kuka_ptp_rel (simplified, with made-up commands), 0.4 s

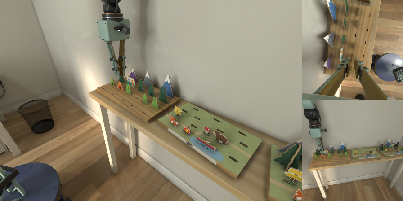R joints -43 54 116 -4 9 78, 530 456 881, 1 -1 -100, -52 -85 0, 16. Torso joints 307. Camera 844 -232 1184, -18 82 -54, 98 21 0

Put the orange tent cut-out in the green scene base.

PTP_REL {A1 -0.32, A2 1.83, A3 -0.42, A4 0.13, A5 -1.41, A6 0.18}
